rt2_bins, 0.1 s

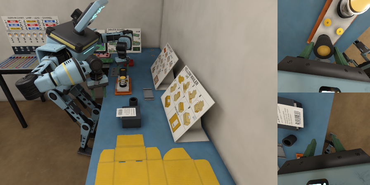R 397 -392 167, -1 0 -100, -79 -61 0, 53. L 401 79 109, 0 0 -100, -83 -56 0, 65. Base. Camera 768 -1100 700, -16 82 -55, 98 20 1

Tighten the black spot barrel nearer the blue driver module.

0 128 128 128 128 128 128 133 128 128 128 128 128 168 104 128 128 128
